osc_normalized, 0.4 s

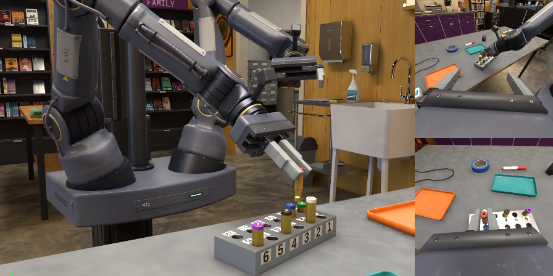R 566 10 937, 80 11 -59, 14 -99 0, 15. L 341 231 1072, 65 -66 -36, -73 -69 -5, 110. Camera 1023 -489 1094, -81 56 -15, 57 82 -1

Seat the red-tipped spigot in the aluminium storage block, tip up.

[-0.037, -0.179, -0.134, 0.000, 0.000, 0.000, 1.00, 0.000, -0.002, 0.001, 0.000, 0.000, 0.000, -1.00]
